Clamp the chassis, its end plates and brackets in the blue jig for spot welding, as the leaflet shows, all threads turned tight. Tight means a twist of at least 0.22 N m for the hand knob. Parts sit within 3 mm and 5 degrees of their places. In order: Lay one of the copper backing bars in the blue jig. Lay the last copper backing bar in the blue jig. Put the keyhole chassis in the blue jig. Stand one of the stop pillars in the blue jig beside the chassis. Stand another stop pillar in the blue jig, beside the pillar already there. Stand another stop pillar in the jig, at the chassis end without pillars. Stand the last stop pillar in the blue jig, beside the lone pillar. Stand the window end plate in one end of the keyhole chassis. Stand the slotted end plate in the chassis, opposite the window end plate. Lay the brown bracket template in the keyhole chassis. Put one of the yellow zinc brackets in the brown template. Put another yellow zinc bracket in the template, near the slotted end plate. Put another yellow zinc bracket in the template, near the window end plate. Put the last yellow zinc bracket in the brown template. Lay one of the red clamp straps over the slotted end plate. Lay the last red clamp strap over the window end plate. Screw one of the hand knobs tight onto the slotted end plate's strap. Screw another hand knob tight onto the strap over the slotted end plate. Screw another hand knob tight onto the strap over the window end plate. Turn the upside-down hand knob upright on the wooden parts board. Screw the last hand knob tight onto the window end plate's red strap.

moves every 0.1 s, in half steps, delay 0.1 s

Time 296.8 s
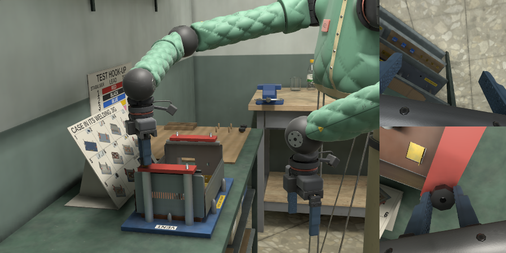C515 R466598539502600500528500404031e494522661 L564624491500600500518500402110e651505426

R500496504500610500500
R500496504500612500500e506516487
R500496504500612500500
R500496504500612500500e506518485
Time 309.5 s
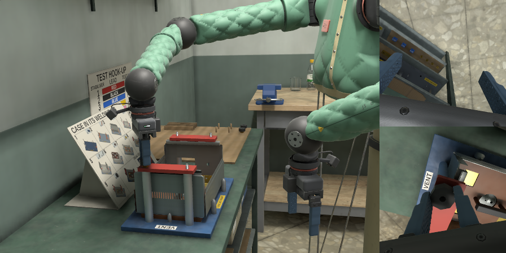C515 R466599539499600499470501596031e493514661 L564624491500600500518500402110e651505426

R500496504502606501500
R500496504502606501500e507512479
R500496504502606501500
R502496505502606501500e507512479
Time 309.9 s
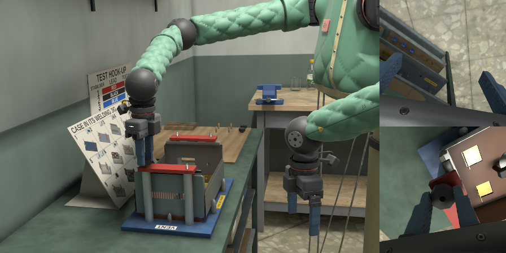C515 R466599539498600500553501584031e493515661 L564624491500600500518500402110e650505426

R502496505500606500500
R502496505501606498500e506514476
R502496505501606498500
R502496505501606498500e506516476
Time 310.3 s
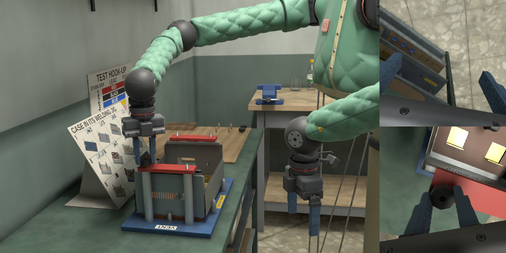C515 R466599539499600501597501524031e494517660 L564624491500600500518500402110e650504426

R502496505501606498500
R502496505501606498500
R502496505500608500500e507520483
R502496505500606500500e506514485
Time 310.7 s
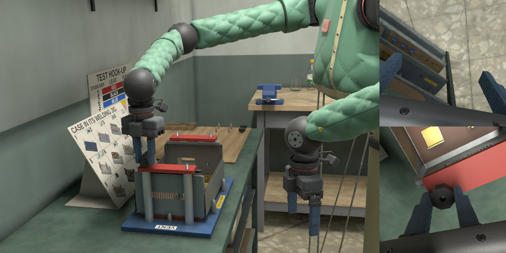C515 R466599539500600502586501449031e494519660 L564624491500600500518500402110e651505426

R502496505500608500500
R503496503498608499500e506516487
R503496503498608499500
R503496503498602499500
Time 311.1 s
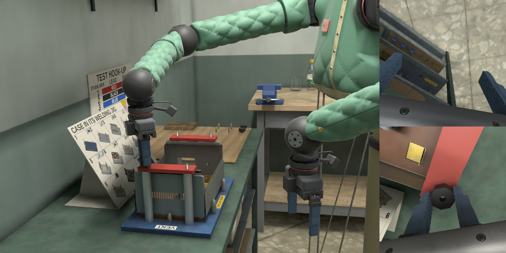C515 R466599539501600501535501406031e494521661 L564624491500600500518500402110e650505426

R503496503498586499500e506518487
R503496503498564499500
R503496503498542499500
R503496503500524500500
